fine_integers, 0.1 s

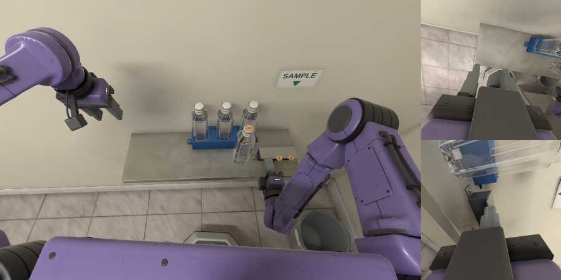R 433 -197 55, 98 -1 -20, 20 0 98, 0. L 433 294 302, 21 2 -98, 8 -100 0, 44. Base. Head 3 59. Camera 118 4 706, 52 3 -85, 5 -100 0
43333,-19675,5480,13618,13505,11026,0,43302,29448,30239,-31133,-1326,-3365,4413,0,0,0,507,10211

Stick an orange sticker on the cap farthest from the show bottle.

43280,-19689,5371,13659,13550,10997,0,43329,29440,30227,-31133,-1328,-3358,4413,1,1,2,492,10209
